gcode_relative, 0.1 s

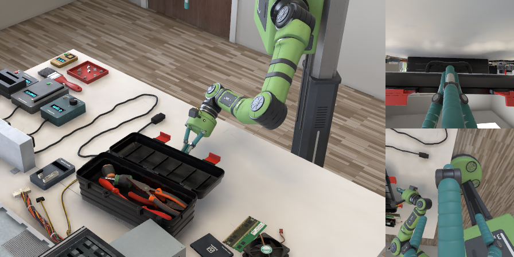R 385 -12 1142, 0 0 -100, 0 -100 0, 102. L 412 356 788, 53 66 -53, -84 33 -42, 2. Camera 549 1862 1960, -9 -81 -58, -100 9 2

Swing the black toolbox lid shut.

T1 G91 G1 X0.0 Y0.0 Z0.0 A0.0 B0.0 C0.0 S102.0
T2 G91 G1 X3.4 Y3.2 Z-6.4 A0.0 B0.0 C0.0 S0.0
